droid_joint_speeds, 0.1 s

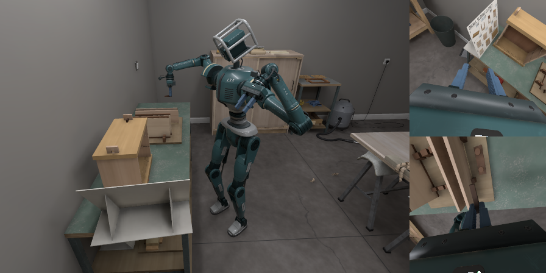R joints 69 119 -79 104 110 -76 12, 232 -571 233, 12 17 -98, -48 -86 -20, 9. L joints 2 74 57 134 91 -107 31, 327 395 463, 72 0 -70, -1 -100 -1, 42. Torso joints 499. Base. Camera 976 1085 840, -48 -73 -49, -84 55 0

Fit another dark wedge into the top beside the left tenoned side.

[0.00, 0.01, 0.03, 0.05, -0.01, -0.01, 0.05, 1.00, -0.01, -0.05, 0.01, -0.02, -0.03, -0.02, -0.06, 0.62, 0.000, 0.037, 0.064, 0.08]
